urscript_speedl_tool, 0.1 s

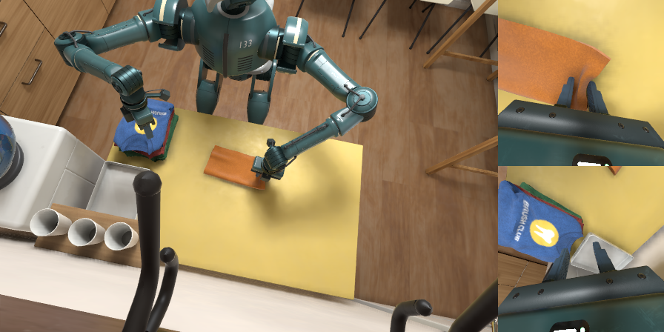R -285 824 404, -4 98 -17, 56 -12 -82, 44. L 113 1020 315, -11 99 3, 96 11 -26, 26. Base. Camera 1796, 6 94 33, 100 -6 0

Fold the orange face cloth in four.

speedl(in_tool([0.000, 0.000, 0.000, 0.00, 0.00, 0.00]), a=5) # right
rq_move(152) # right
speedl(in_tool([0.000, -0.013, 0.005, 0.00, 0.00, 0.00]), a=5) # left
rq_move(202) # left
set_base([0.000, 0.000, 0.00])
